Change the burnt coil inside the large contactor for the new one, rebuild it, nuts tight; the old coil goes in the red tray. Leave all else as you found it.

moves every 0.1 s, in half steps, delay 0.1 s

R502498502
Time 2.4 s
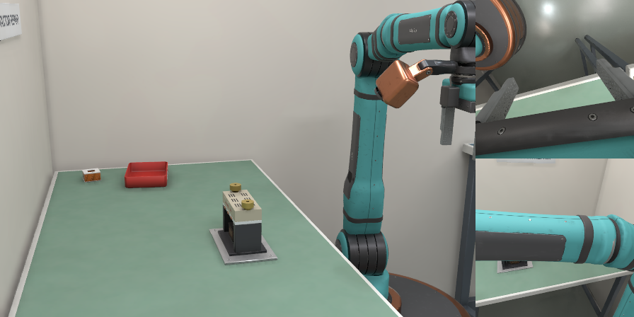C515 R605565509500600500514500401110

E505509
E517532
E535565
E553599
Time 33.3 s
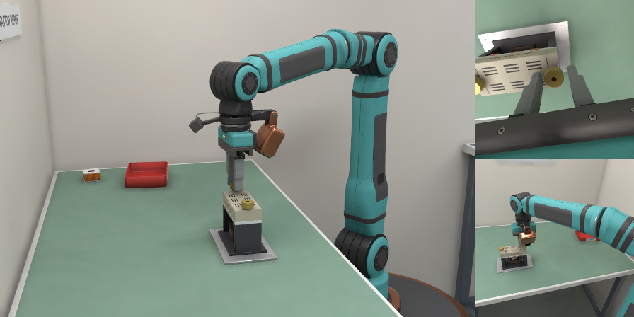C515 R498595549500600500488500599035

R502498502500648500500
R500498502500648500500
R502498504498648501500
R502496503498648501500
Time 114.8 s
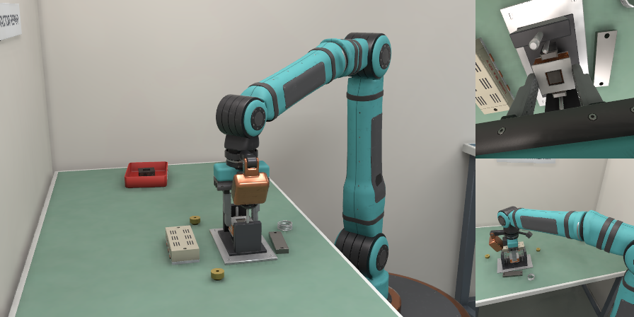C515 R502611535500600500598500522048

R502510502
R502508502
hold
hold
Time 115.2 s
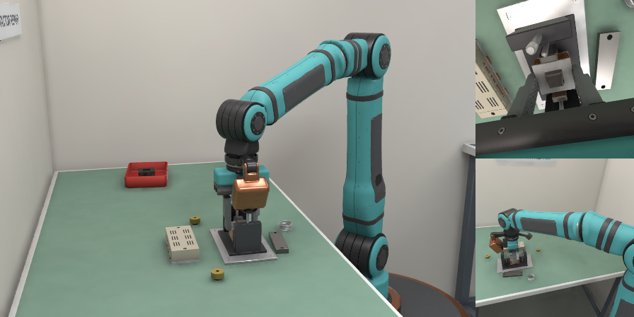C515 R502614535500600500598500522048

hold
R502500502500500500516
hold
hold
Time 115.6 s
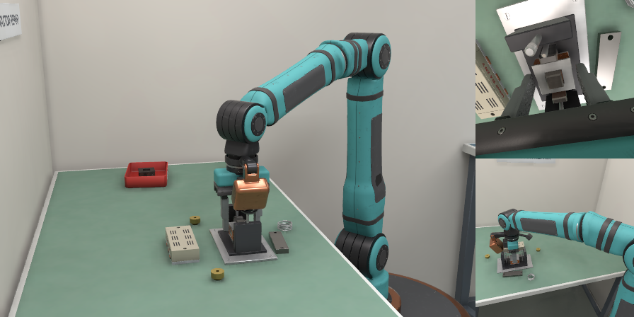C515 R502614535500600500598500522064

hold
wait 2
R502474500
R505450503
R519432516
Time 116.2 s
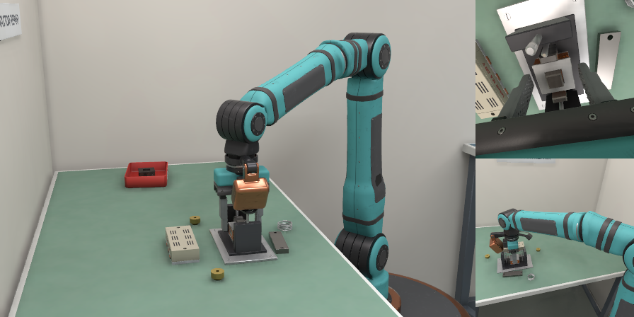C515 R502611535500600500598500522064

R537430535
R561446559
R579464577500500500492
R593486588
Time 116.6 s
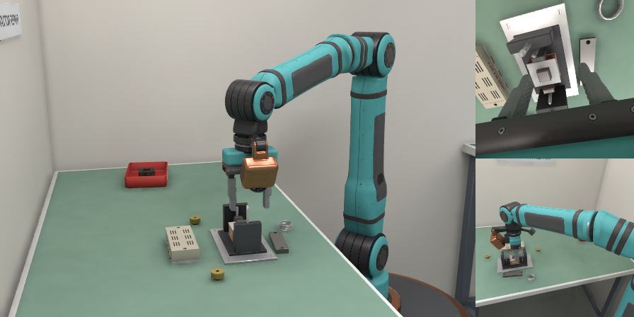C515 R509602542500600500598500522062

R597504591
R592530586
R578552573
R554566551
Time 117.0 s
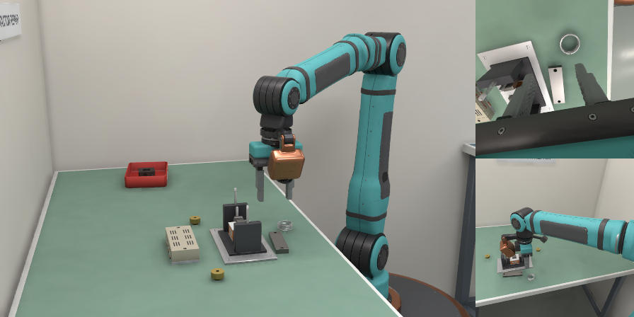C515 R525607557500600500598500522056

R531564527
R514546511
hold
R502508502
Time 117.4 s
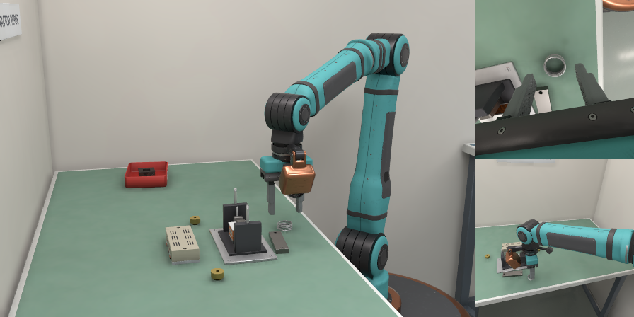C515 R527614559500600500598500522056

hold
hold
hold
R502516500
R502534500
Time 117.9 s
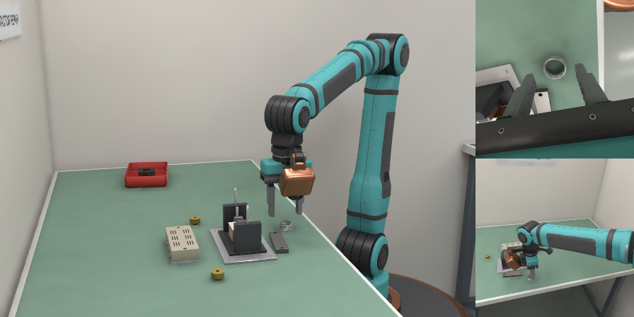C515 R527615559500600500598500522056

R502544500
R502540500
R502526500
hold
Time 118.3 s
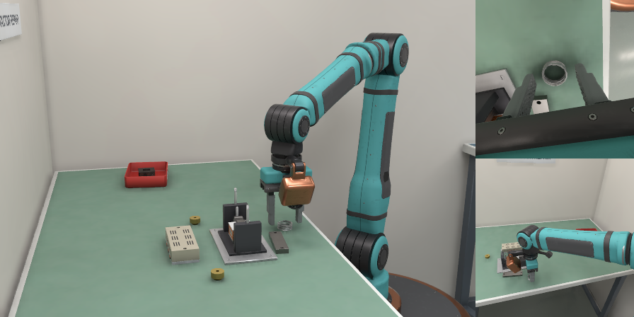C515 R527621559500600500598500522056

hold
hold
R502498502500500500473
hold
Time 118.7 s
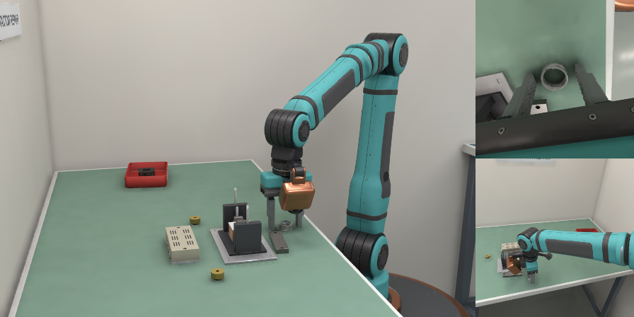C515 R527622559500600500598500522055

hold
hold
hold
R502496500500500500493
R502496500500500500504
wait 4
R500472500
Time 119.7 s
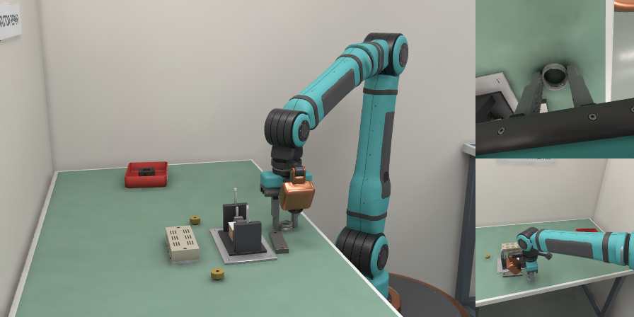C515 R527622559500600500598500522035

R498444500
R492408492
R480386481
R459386462
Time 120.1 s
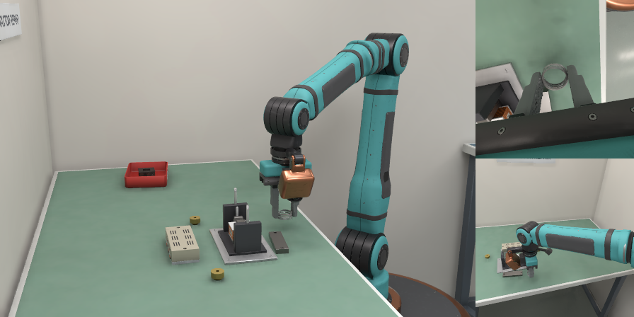C515 R526611558500600500598500522035

R437402443
R416434424
R405466411
R402496407
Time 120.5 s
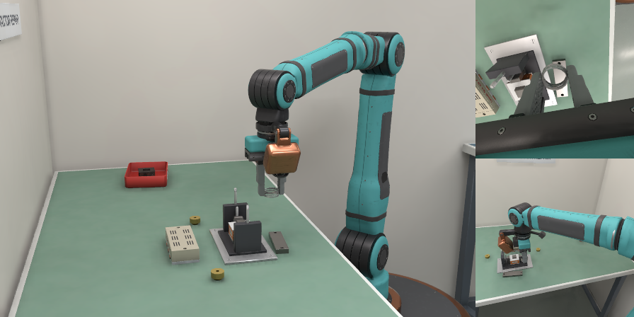C515 R514598547500600500598499522035

R407518412
R432540438
R462550467
R488540489
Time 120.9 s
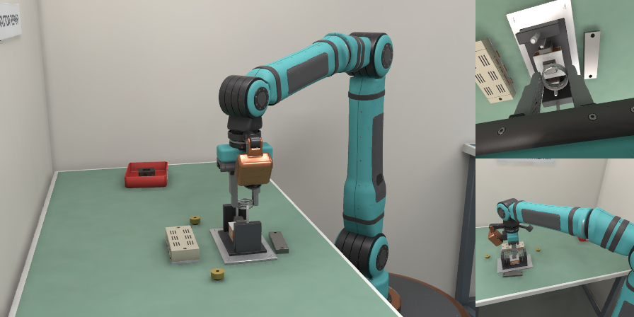C515 R502603535501600501598499522035

R498522498
hold
hold
hold
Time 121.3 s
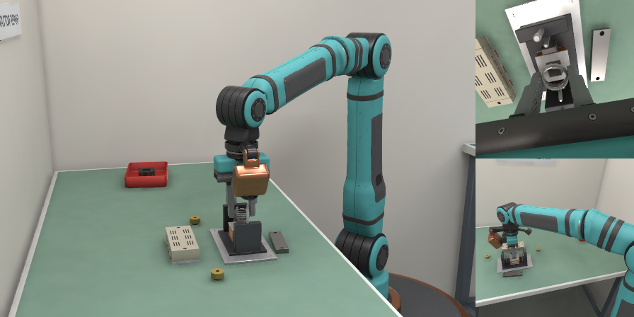C515 R502606535500600500598500522035

hold
R502500502
R502504502
R502508502
R502512502
